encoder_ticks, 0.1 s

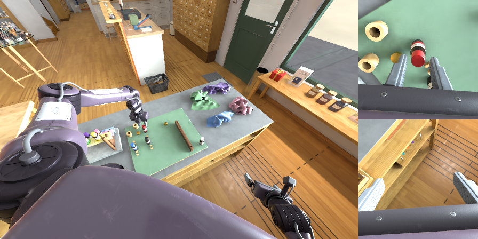R joints -46 19 7 136 -13 -49 27, 370 -259 193, 64 0 -77, 1 -100 0, 110. L joints 70 62 -104 69 -57 3 118, 460 471 96, 0 -1 -100, 33 -94 1, 36. Torso joints 892. Base. Camera 122 33 795, 55 25 -79, 41 -91 0
1527,2262,2126,3590,1906,1493,2359,110,2849,2753,863,2836,1397,2077,3393,36,892,0,0,2048

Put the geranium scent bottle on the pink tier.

1526,2261,2126,3591,1906,1494,2359,110,2829,2739,862,2813,1417,2080,3390,36,892,0,0,2048
